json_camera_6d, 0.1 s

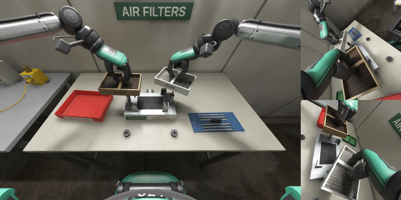R 114 -105 456, 0 65 76, -84 -41 35, 7, tips 15 35 124, 24 57 125, 7 57 125, -10 42 56, -22 41 51. L -121 -82 422, 0 64 77, -100 -2 1, 7, tips 15 -36 124, 24 -58 125, 6 -58 125, -10 -42 56, -22 -42 51. Base. Head 0 41. Camera 1275, 0 -65 -76
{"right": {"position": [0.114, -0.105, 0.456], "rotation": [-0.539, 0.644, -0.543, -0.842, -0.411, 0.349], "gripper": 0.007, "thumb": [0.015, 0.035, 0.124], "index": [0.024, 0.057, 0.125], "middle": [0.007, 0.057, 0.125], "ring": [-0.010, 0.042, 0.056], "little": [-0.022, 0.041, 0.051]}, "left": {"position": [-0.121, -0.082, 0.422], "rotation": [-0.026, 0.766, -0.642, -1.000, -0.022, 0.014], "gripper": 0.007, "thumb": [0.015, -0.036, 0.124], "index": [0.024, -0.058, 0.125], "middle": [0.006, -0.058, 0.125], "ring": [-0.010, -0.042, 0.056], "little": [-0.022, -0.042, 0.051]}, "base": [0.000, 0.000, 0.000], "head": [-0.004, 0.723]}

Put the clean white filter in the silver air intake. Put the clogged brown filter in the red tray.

{"right": {"position": [0.054, -0.089, 0.440], "rotation": [-0.265, 0.737, -0.622, -0.964, -0.204, 0.169], "gripper": 0.000, "thumb": [0.017, 0.052, 0.118], "index": [0.022, 0.047, 0.121], "middle": [0.006, 0.049, 0.121], "ring": [-0.010, 0.042, 0.056], "little": [-0.021, 0.041, 0.051]}, "left": {"position": [-0.186, -0.073, 0.436], "rotation": [-0.041, 0.759, -0.649, -0.999, -0.034, 0.023], "gripper": 0.000, "thumb": [0.017, -0.051, 0.118], "index": [0.022, -0.049, 0.122], "middle": [0.006, -0.051, 0.122], "ring": [-0.010, -0.042, 0.056], "little": [-0.021, -0.042, 0.051]}, "base": [0.000, 0.000, 0.000], "head": [-0.003, 0.723]}
